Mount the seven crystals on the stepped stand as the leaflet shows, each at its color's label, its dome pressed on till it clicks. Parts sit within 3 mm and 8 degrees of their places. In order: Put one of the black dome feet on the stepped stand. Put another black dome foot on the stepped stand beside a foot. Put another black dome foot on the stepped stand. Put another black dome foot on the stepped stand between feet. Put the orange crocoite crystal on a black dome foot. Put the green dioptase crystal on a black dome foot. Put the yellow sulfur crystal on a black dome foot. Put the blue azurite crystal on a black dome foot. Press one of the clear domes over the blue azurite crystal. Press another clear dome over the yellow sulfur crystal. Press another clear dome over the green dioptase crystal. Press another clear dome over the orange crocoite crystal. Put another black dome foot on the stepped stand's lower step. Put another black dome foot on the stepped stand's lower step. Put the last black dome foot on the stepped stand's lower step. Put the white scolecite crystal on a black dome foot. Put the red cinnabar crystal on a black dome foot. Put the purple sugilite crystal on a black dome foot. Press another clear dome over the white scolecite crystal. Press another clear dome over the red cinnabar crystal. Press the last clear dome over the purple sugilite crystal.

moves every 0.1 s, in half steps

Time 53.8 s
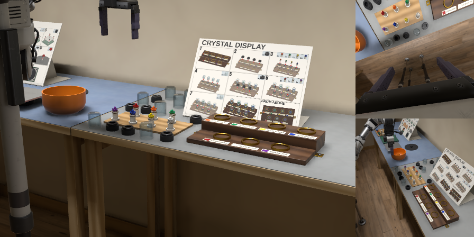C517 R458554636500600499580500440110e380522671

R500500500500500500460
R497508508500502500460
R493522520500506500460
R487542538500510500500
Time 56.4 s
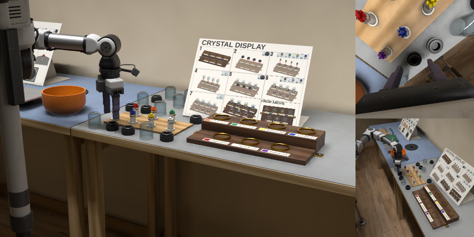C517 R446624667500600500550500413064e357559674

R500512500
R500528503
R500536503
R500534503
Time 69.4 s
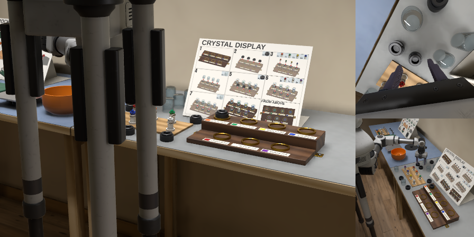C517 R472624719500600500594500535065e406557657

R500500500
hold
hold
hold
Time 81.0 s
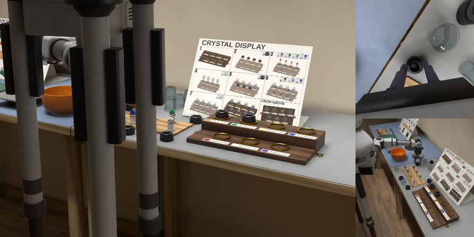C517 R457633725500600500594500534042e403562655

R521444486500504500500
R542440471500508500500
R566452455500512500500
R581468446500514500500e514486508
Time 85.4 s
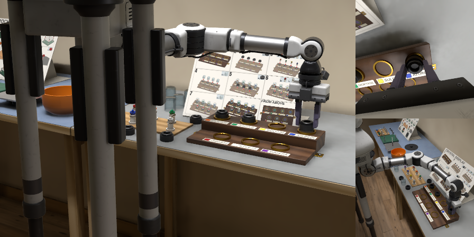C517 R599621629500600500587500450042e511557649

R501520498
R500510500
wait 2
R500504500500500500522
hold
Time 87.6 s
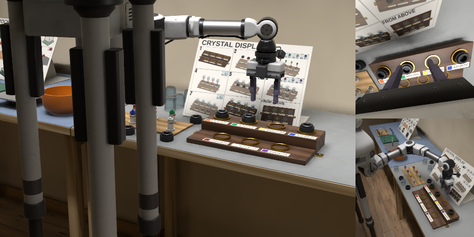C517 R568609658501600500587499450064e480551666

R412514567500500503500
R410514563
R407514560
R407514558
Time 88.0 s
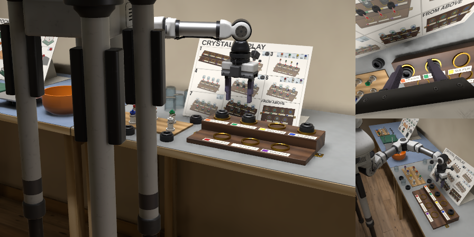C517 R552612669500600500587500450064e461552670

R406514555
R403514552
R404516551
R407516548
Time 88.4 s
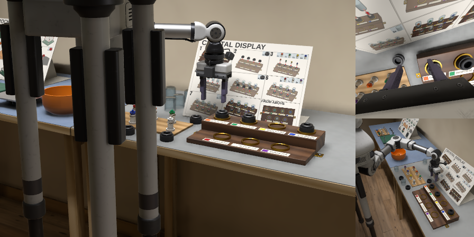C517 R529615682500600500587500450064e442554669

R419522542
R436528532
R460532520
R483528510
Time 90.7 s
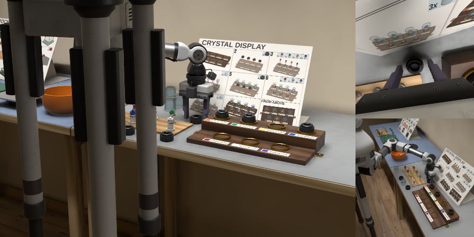C517 R517634687500600500587500450063e430563667

hold
hold
hold
hold
R500490500
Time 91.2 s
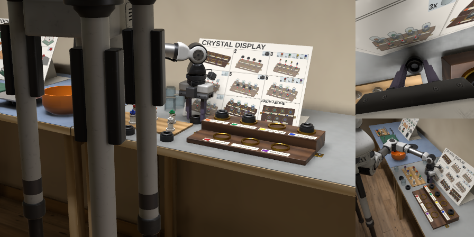C517 R517634687500600500587500450043e430563667

R500470500
R506448495
R518428486
R537424470
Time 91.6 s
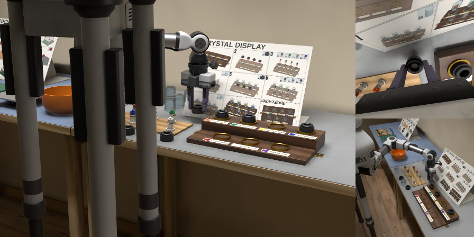C517 R519624686500600500587500450043e431558667

R561432456
R576450442e569480512
R585464436
R588474433
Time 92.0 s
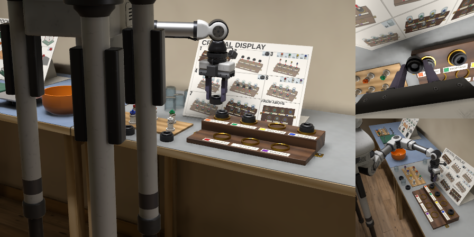C517 R536612674500600500587500450043e444553669

R590480433
R589484432
R588486433
R589484434
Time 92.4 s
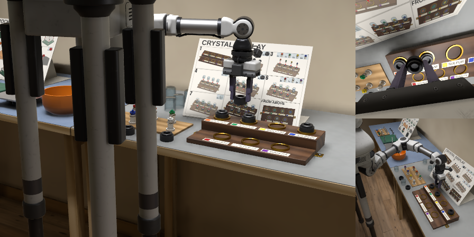C517 R554609660499600500587500450043e463550669

R590484433
R588486433
R584488435
R574496445
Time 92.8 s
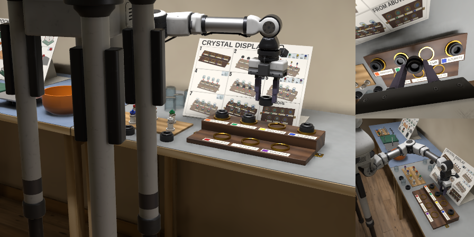C517 R572606646499600500587501450043e482548665

R561508456
R539520472
R518524486
R504522498
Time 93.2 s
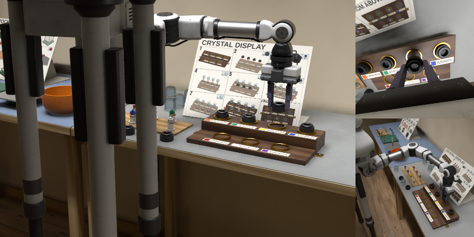C517 R579610641499600500587500450043e492550661

R499514502
R499508502
hold
hold
hold
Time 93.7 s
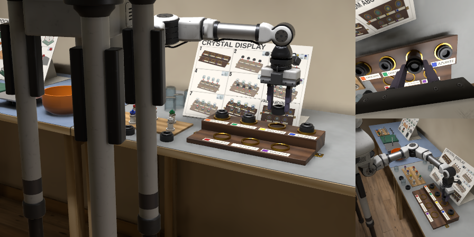C517 R579611641500600500587500450043e492551661

R497522500
R497542500
R497548500
R500540500
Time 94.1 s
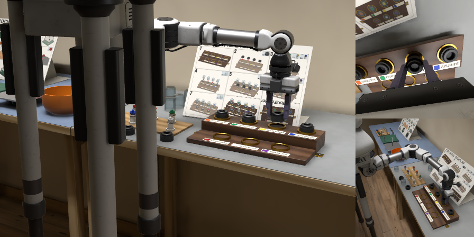C517 R579618641499600500587500450043e492554662

R500530500
R500520500
hold
hold
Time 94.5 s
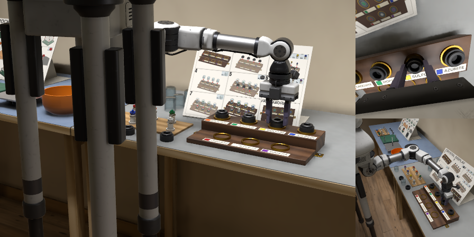C517 R579623641500600500587500450043e492557662

hold
R500502500500500500519
hold
hold
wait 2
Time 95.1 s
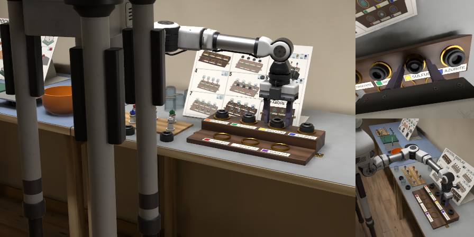C517 R579623641500600500587500450062e492557662

hold
R500488500
R500470500
R490448503
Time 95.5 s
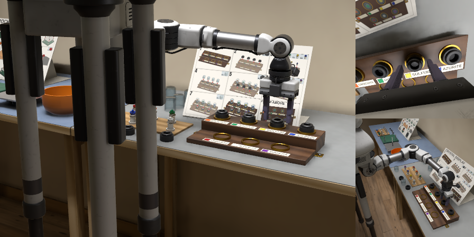C517 R579620641500600500587500450062e492555662

R474432511
R454432525
R430448537
R414470545500500500500
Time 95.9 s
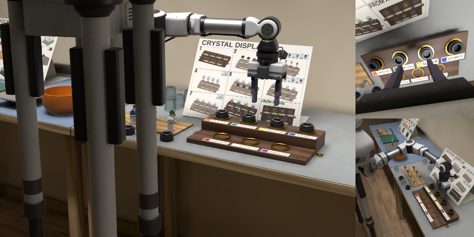C517 R567607647500600500587500450062e482548665

R405486546
R404498548e400508520
R404504548e399512514
R404508548e400506507
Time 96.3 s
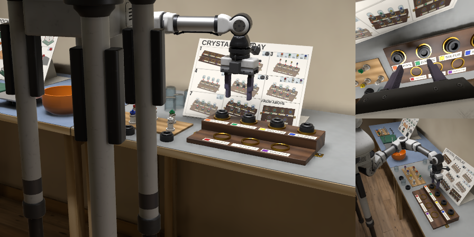C517 R547606657500600500587500450062e460549669

R404508548e400500500
R404508548e404506495
R406508549
R406508549
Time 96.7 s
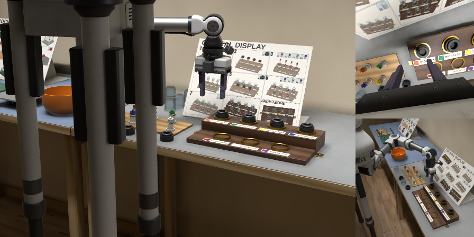C517 R527608667501600500587499450062e439550668

R404508548
R404506548
R405506546
R404506548
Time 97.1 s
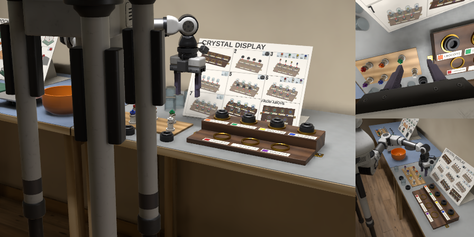C517 R507609677501600500587499450062e420552663

R404508548
R407508548
R410510547
R419516542
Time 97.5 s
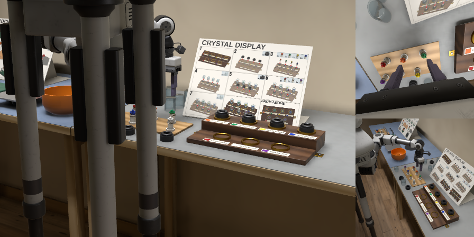C517 R487611687501600500587499450062e405553655

R435524534
R459528522502500501500
R481528508
R496522502
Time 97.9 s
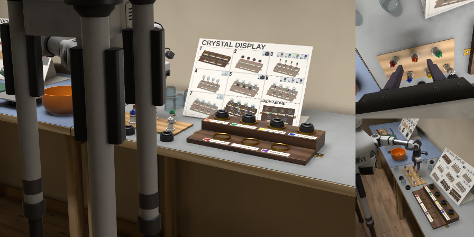C517 R480617690500600500587500450062e399556651

R500516500
hold
hold
hold
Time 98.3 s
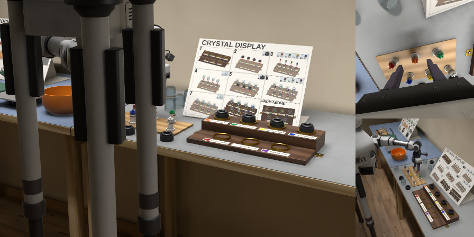C517 R480618690500600500587500450062e399557652

R501522498500500500480
R501544498
R500554500
R500546500
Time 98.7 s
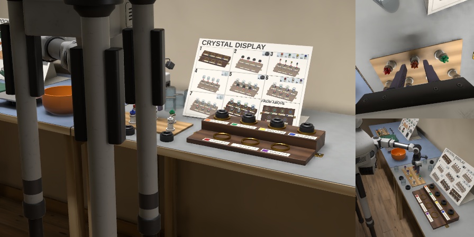C517 R480627690500600500587500450042e399561652

R500532500
R500520500
hold
hold
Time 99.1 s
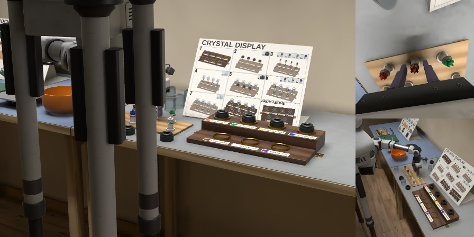C517 R480630690500600500587500450042e399563652

hold
R500500500500500500475
hold
hold
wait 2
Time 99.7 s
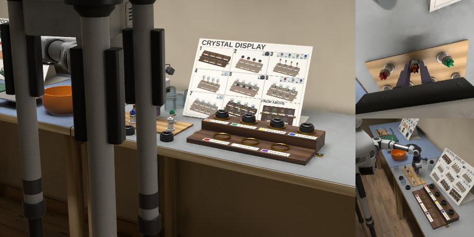C517 R480630690500600500587500450021e399563652

hold
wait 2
R500490500500500500496
R500470500
R510450500
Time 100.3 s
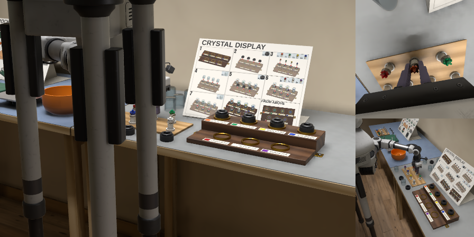C517 R480628690500600500587500450020e399562652

R528434499
R555434496e540474527
R582450491
R595466484
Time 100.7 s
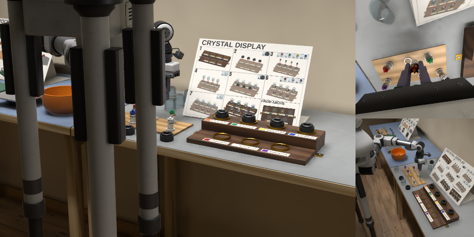C517 R491615689500600500587500450020e407556657

R598472473
R594472461
R592474454
R588476449
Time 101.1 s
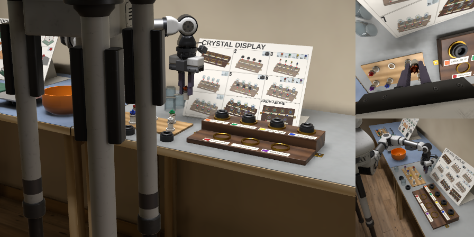C517 R508610683500600500587500450020e423552664

R588476446
R585474444
R585476444
R576486449
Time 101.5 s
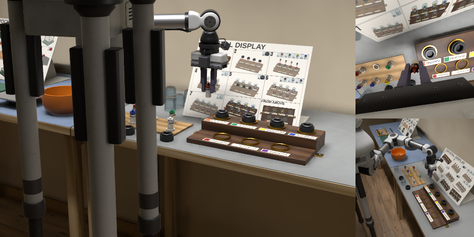C517 R529604671500600500587500450020e439548668

R563500460
R540514473
R517522488
R504522498
